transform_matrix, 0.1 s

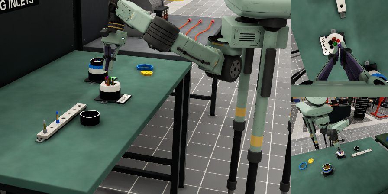R 669 -59 974, 16 26 -95, 86 -51 1, 3. Base. Camera 546 1578 1460, -1 -94 -35, -100 1 2
matrix: 0.480 0.862 0.164 0.669 0.822 -0.508 0.260 -0.059 0.307 0.010 -0.952 0.974; gripper: 0.003
base: 0.000 0.000 0.000

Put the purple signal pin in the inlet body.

matrix: 0.480 0.862 0.164 0.669 0.821 -0.508 0.260 -0.059 0.307 0.010 -0.952 0.968; gripper: 0.000
